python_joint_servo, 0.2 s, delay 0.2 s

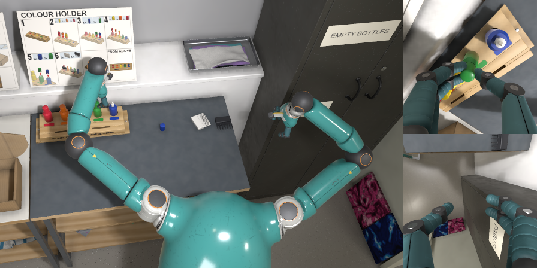R joints 140 85 -58 113 114 -107 53, 450 -220 222, 25 6 -97, 94 22 26, 53, tips 0 -36 145, 12 34 147, -12 34 147. L joints 126 92 -74 73 -87 105 -117, 560 503 114, 3 11 -99, -58 -80 -11, 10, tips 0 13 143, 12 -13 145, -12 -15 146. Torso joints 273. Base. Camera -494 200 1526, 56 -8 -83, 3 -99 11
right.servo_j([2.449, 1.486, -1.013, 1.977, 1.982, -1.873, 0.931])
right.gripper.move(0.053)
right.move_thumb(0.000, -0.036, 0.145)
right.move_index(0.012, 0.034, 0.147)
right.move_middle(-0.012, 0.034, 0.147)
left.servo_j([2.200, 1.610, -1.295, 1.268, -1.515, 1.833, -2.039])
left.gripper.move(0.010)
left.move_thumb(0.000, 0.013, 0.143)
left.move_index(0.012, -0.013, 0.145)
left.move_middle(-0.012, -0.015, 0.146)
torso.move(0.273)
base.move(0.000, 0.000, 0.000)

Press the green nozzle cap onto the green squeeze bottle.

right.servo_j([2.449, 1.480, -1.014, 1.972, 1.979, -1.874, 0.931])
right.move_thumb(0.000, -0.035, 0.145)
left.servo_j([2.174, 1.615, -1.301, 1.281, -1.510, 1.804, -2.033])
left.gripper.move(0.000)
left.move_thumb(0.000, -0.012, 0.130)
left.move_index(0.012, 0.008, 0.135)
left.move_middle(-0.012, 0.008, 0.135)
